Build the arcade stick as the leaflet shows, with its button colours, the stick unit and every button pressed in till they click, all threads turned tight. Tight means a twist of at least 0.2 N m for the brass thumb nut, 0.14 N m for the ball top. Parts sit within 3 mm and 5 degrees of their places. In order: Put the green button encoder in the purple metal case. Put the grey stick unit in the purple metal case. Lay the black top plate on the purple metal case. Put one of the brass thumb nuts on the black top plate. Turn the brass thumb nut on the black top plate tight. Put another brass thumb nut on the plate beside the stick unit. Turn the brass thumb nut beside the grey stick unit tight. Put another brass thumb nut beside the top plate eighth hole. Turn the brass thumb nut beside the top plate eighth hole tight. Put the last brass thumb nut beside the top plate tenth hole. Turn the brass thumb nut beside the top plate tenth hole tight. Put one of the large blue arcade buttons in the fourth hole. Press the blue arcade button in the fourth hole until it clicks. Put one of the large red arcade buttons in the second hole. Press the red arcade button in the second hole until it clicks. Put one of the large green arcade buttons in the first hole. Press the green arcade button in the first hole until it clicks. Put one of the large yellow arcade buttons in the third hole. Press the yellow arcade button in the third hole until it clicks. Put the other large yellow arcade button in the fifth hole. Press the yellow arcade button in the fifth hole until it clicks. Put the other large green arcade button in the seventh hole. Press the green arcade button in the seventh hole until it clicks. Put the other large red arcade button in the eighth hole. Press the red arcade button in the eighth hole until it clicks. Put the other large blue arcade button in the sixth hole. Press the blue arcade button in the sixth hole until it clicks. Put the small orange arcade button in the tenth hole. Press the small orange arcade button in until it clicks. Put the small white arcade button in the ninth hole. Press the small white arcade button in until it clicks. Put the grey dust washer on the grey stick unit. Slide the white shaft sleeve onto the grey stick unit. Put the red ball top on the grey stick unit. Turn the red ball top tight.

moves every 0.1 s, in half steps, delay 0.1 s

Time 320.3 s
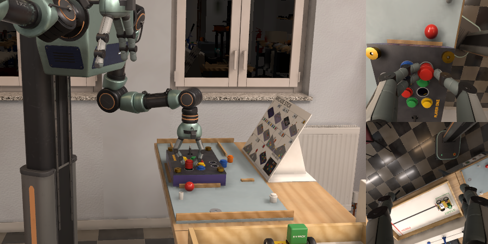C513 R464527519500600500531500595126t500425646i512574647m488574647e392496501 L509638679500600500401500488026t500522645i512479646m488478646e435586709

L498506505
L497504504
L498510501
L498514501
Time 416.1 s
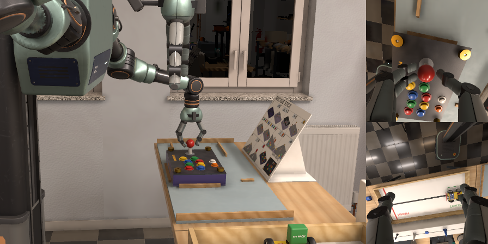C513 R498527459500600500503500600126t500425646i512574647m488574647e434497421 L511633727500600500596500526038t500528646i512473647m488473647e445550688

L497498499500504500500t500495500i500506500m500505500
L497498499500508500500
L497498499500510500500t500495500i500506500m500505500
L497498499500518500500t500495500i500506500m500505500
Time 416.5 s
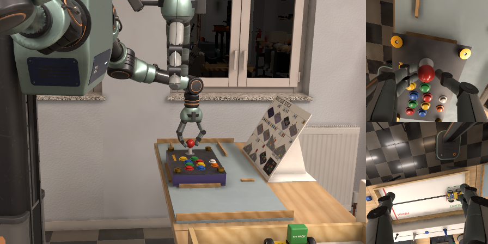C513 R498527459500600500503500600126t500425646i512574647m488574647e434497421 L511633726500600500597500523030t500524646i512477647m488477647e445550688

L499498498500554500500t500499500i500501500m500505500
L499498498500594500500t500498499i500503499m500501499
L498498496500614500500t500497499m500501499
L498498496502620499500
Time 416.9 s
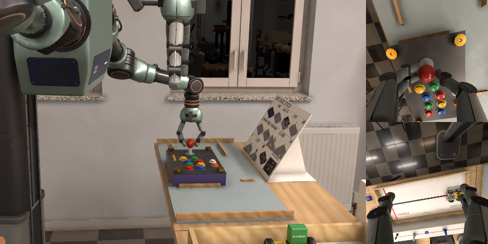C513 R498527459500600500503500600126t500425646i512574647m488574647e434497421 L511633726500600500597500477028t500523646i512478647m488479647e446551688

L496498497499620498500
L496498497500620500500
L496498497500622500500
L496498497500622500500
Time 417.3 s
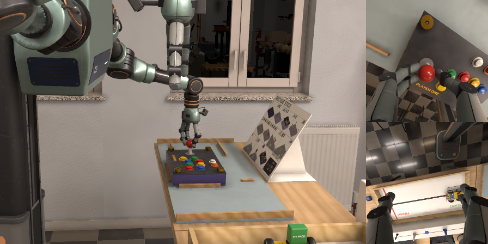C513 R498527459500600500503500600126t500425646i512574647m488574647e434497421 L510633726500600500548500412028t500523646i512478647m488478647e445550688

L495498498500620500500
L496498500500620500500
L496498500500622500500
L496498500500622500500
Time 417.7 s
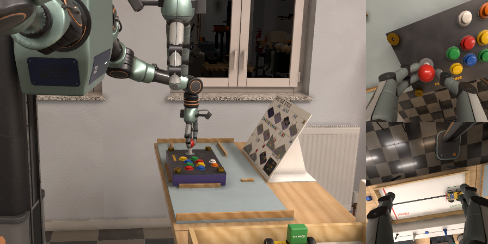C513 R498527459500600500503500600126t500425646i512574647m488574647e434497421 L510633726500600500465500406028t500523646i512478647m488478647e444550688

L496498500500622500500
L496498500500620500500
L496498502500622500500
L496498502500620500500
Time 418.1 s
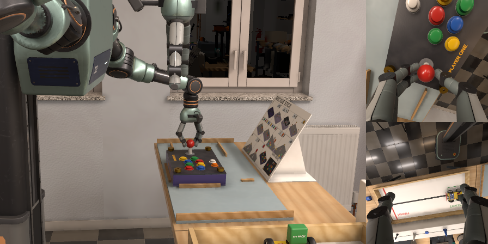C513 R498527459500600500503500600126t500425646i512574647m488574647e434497421 L510633726500600500407500464028t500522646i512478647m488478647e444550688

L496498502502624499500
L496498502502622499500
L498498501501620502500
L498498501501620502500
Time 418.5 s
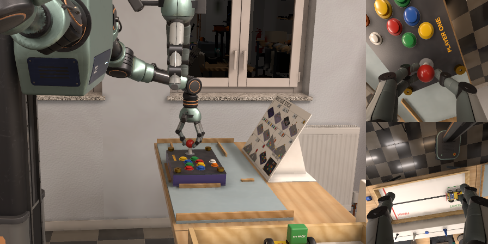C513 R498527459500600500503500600126t500425646i512574647m488574647e434497421 L510633727501600501412501548028t500522646i512478647m488478647e444549688

L498498501500622500500
L498498501500624500500
L500498500500620500500
L500498500500622500500
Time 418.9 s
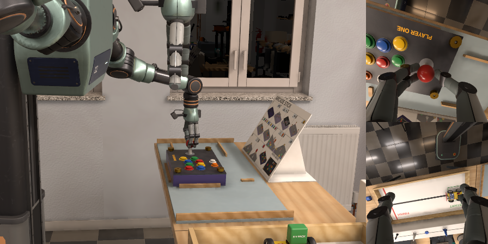C513 R498527459500600500503500600126t500425646i512574647m488574647e434497421 L510633727500600500478500598028t500522646i512478647m488478647e445550688

L500498500502620499500
L499498498502620499500
L499498498500620500500
L499498498500588500500
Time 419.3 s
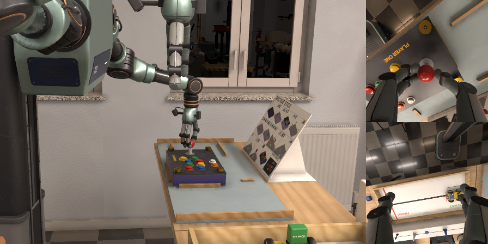C513 R498527459500600500503500600126t500425646i512574647m488574647e434497421 L510633727501600500559500581028t500523646i512478647m488478647e445550688

L499498498500540500500
hold
hold
L497496499500496500500t500498499
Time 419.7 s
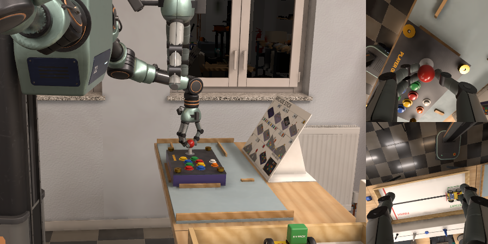C513 R498527459500600500503500600126t500425646i512574647m488574647e434497421 L511633727500600500579500561028t500523646i512478647m488478647e445550688

L497496499500492500500t500499500i500501500m500501500
L497496499500490500500t500501500i500499500m500499500
L497496499502484499500t500502500i500498500m500498500
L497498499500448500500t500503500i500496500m500497500
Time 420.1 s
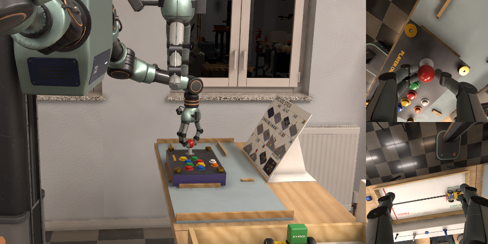C513 R498527459500600500503500600126t500425646i512574647m488574647e434497421 L511633727500600500576500565029t500524646i512478647m488477647e445550688

L496498500500406500500t500504500i500495500m500496500
L497498499500382500500t500504500
L496498500500378500500
L497498499499378498500t500501500
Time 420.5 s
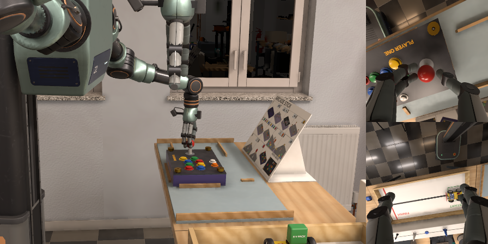C513 R498527459500600500503500600126t500425646i512574647m488574647e434497421 L510633727500600500521500598038t500528646i512473647m488473647e445550688

L496498500500380500500
L497498499500380500500
L496498497500378500500
L496498497499378498500
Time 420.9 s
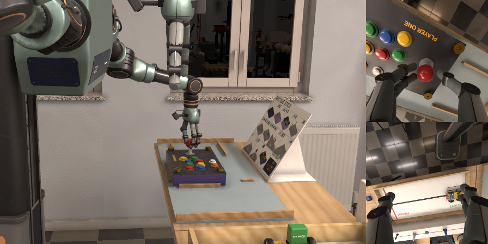C513 R498527459500600500503500600126t500425646i512574647m488574647e434497421 L510633727500600500441500581039t500528646i512473647m488473647e445550688

L496498497500378500500
L496498497500380500500
L498498496500378500500
L499498498500380500500
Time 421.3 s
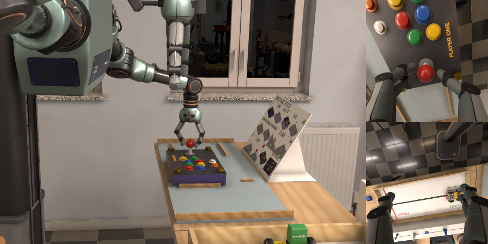C513 R498527459500600500503500600126t500425646i512574647m488574647e434497421 L510633726500600500400500507039t500528646i512472647m488473647e444550688

L499498498499380498500
L499498498499378498500
L499498498500380500500
L499498498500380500500
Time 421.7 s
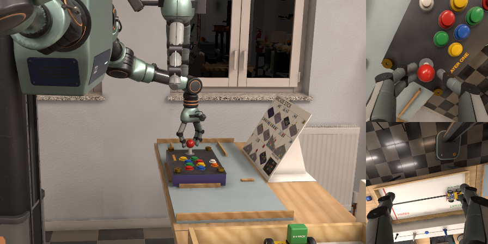C513 R498527459500600500503500600126t500425646i512574647m488574647e434497421 L510633726500600500429500430039t500528646i512472647m488473647e444550688

L499498498500378500500
L499498498500380500500
L500498500500380500500
L500498500500378500500
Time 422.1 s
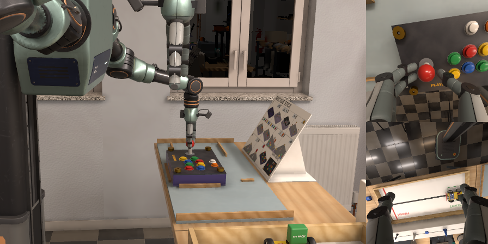C513 R498527459500600500503500600126t500425646i512574647m488574647e434497421 L510633726500600500506500400039t500528646i512472647m488473647e445550688

L500498500499380498500
L499498498499378498500
L498496501500380500500
L498496501500378500500
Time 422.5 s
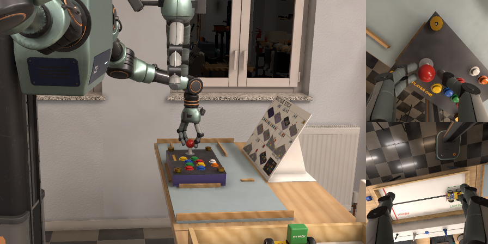C513 R498527459500600500503500600126t500425646i512574647m488574647e434497421 L511633726501600500579499438039t500528646i512472647m488473647e445550688

L498498501500378500500
L498498501500378500500
L498498501500414500500
L497498499500458500500
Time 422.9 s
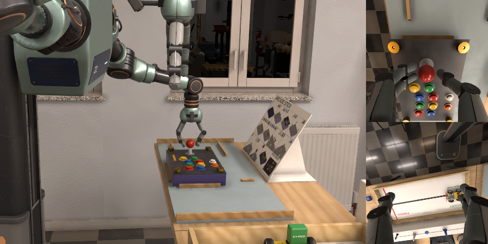C513 R498527459500600500503500600126t500425646i512574647m488574647e434497421 L511633727500600500599500517039t500528646i512472647m488473647e445550688

hold
hold
L497498499500504500500t500498500i500503500m500502500
L498498501500508500500t500494500i500506500m500505500
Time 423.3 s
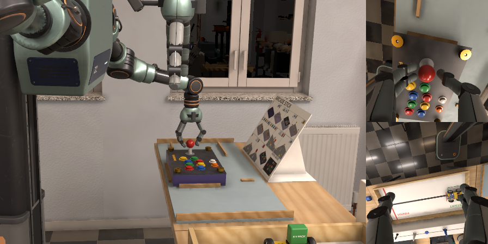C513 R498527459500600500503500600126t500425646i512574647m488574647e434497421 L510633726500600500597500526039t500528646i512473647m488473647e445550688

L500498500500510500500i500506500m500505500
L499498498500516500500t500494500i500507500m500505500
L496498497500552500500t500494500i500506500m500505500
L497498499500594500500t500499500i500502500m500506500
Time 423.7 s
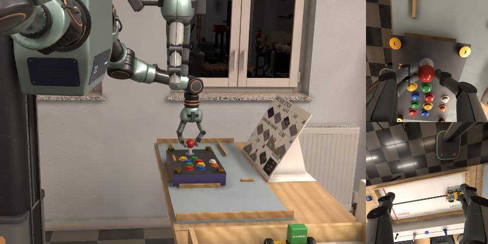C513 R498527459500600500503500600126t500425646i512574647m488574647e434497421 L511633726500600500599500516028t500523646i512478648m488478647e445551688

L497498499500618500500t500496498i500503498m500502499
L496498497500620500500t500496498m500501499
L496498497502620499500
L497498499500624500500
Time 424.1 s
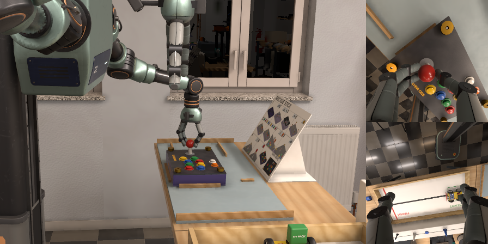C513 R498527459500600500503500600126t500425646i512574647m488574647e434497421 L510633726500600500580500440027t500523646i512479647m488478647e445550688

L497498499500624500500
L496498497500622500500
L496496500500620500500
L496498500500620500500
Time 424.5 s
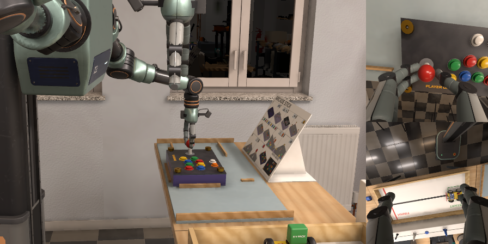C513 R498527459500600500503500600126t500425646i512574647m488574647e434497421 L510633726500600500506500400027t500523646i512478647m488478647e445550688

L496498500500620500500
L496498500500620500500
L496498500500620500500
L496498502500624500500
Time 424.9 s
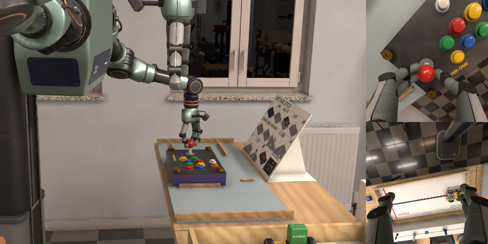C513 R498527459500600500503500600126t500425646i512574647m488574647e434497421 L510633726500600500430500428027t500523646i512479647m488478647e445550688

L496498502500624500500
L498498501500622500500
L498498501500622500500
L498498501500622500500
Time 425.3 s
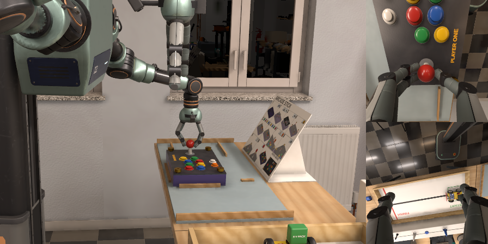C513 R498527459500600500503500600126t500425646i512574647m488574647e434497421 L510634726500600500400500506027t500522646i512478647m488478647e445550688

L498498501500622500500
L498498501500622500500
L498498501500622500500
L500498500500622500500
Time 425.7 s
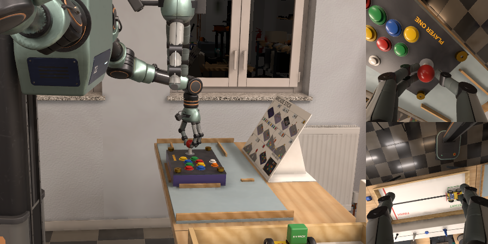C513 R498527459500600500503500600126t500425646i512574647m488574647e434497421 L510634727500600500440500580027t500522645i512478647m488478647e445550688

L500498500500620500500
L500498500500620500500
L499498498500622500500
L499498498502622499500
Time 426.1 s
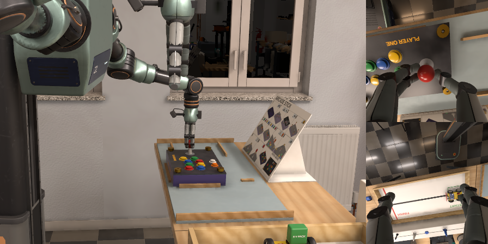C513 R498527459500600500503500600126t500425646i512574647m488574647e434497421 L510634727500600500520500598027t500522645i512478647m488478647e445551688

L499498498502618499500
L497498499500586500500
L497498499500542500500
hold
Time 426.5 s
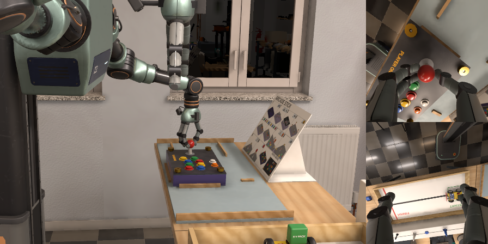C513 R498527459500600500503500600126t500425646i512574647m488574647e434497421 L511634727500600500578500562027t500522646i512478647m488478647e445551688

hold
L497496499500494500500t500497499i500503500m500502499
L497496499500492500500t500499500i500501500m500501500
L498496501500490500500t500501500i500499500m500499500
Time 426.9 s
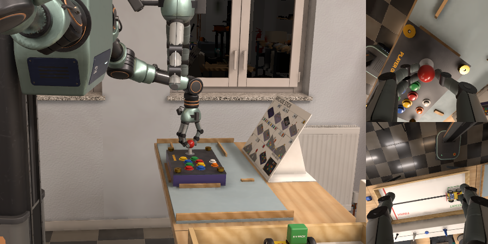C513 R498527459500600500503500600126t500425646i512574647m488574647e434497421 L510634727500600500578500562027t500523646i512479647m488478646e445550688

L498496501500482500500t500502500i500498500m500498500
L497496499500446500500t500503500i500497500m500497500
L497498499500408500500t500504500i500496500m500496500
L497498499500384500500t500504500m500497500
